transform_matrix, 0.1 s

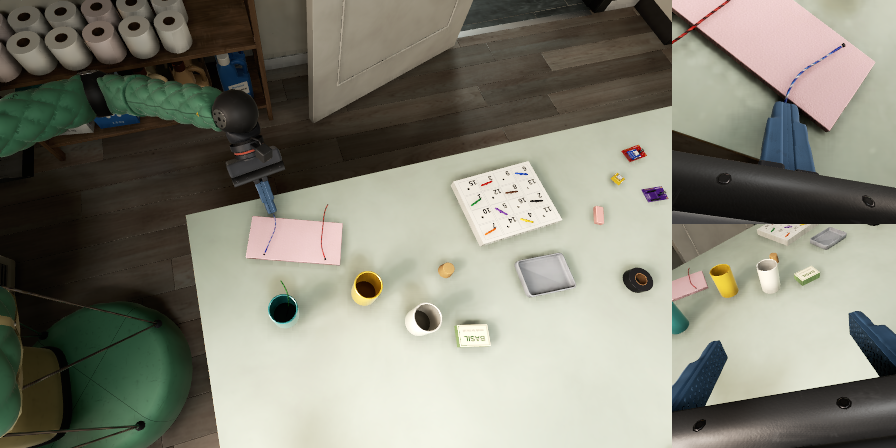R 704 -470 215, 66 61 -44, 71 -69 10, 110. L 707 123 18, 6 -71 -70, -100 -8 0, 0. Camera 690 -238 778, 17 34 -93, 94 -34 5
right matrix: 0.244 0.715 0.656 0.704 0.384 -0.692 0.611 -0.470 0.890 0.103 -0.443 0.215; gripper: 0.110
left matrix: 0.055 -0.997 0.055 0.707 -0.696 -0.078 -0.714 0.123 0.716 0.001 -0.698 0.018; gripper: 0.000

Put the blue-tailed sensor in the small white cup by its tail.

right matrix: 0.243 0.715 0.656 0.704 0.385 -0.692 0.611 -0.470 0.890 0.104 -0.443 0.215
left matrix: 0.055 -0.997 0.056 0.707 -0.695 -0.078 -0.714 0.123 0.717 0.000 -0.697 0.019
